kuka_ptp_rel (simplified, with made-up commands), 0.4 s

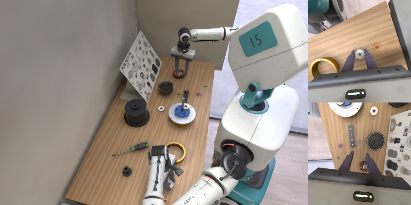R joints 107 46 -103 83 -79 91 -63, 525 -290 162, 0 0 -100, 99 15 0, 48. L joints 105 77 -122 137 90 -81 64, 241 291 31, -21 -2 -98, -9 100 0, 36. Torso joints 377. Base. Camera 54 625 1052, 40 -52 -75, -82 -57 -4

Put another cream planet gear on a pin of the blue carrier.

L: PTP_REL {A1 2.66, A2 -12.55, A3 7.28, A4 -0.66, A5 9.68, A6 -1.32, A7 7.00}
L: GRIP(26.0)
